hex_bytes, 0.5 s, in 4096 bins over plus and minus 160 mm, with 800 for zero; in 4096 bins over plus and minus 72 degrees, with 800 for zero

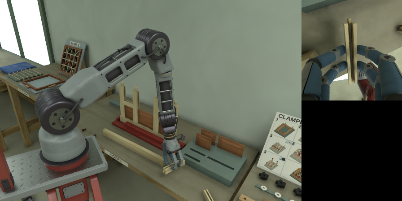R 126 809 867, 16 96 -24, 54 -29 -79, 16, tips 19 -17 146, 18 14 145, -18 15 146, -18 -16 147. Base. Camera 872, 0 45 89, 100 -1 0

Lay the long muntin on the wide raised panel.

87D5442D181F86D535FEF800800800800800800800800800800800800800800800
